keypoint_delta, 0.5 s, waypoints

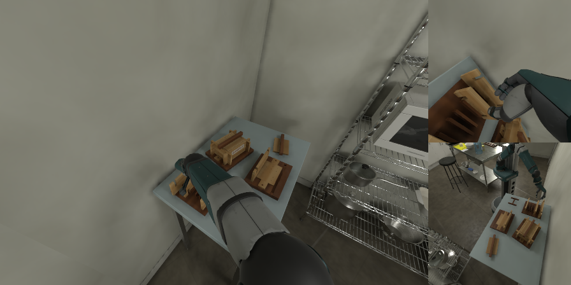R -108 582 450, 22 94 27, -76 -1 65, 28, tips 16 25 124, 21 68 125, 4 68 125. Base. Head 65 41. Camera 1609, 0 66 75, 100 0 0

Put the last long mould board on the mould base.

R462531563512491522499491520t500500500i500500500m500500500 B500500500
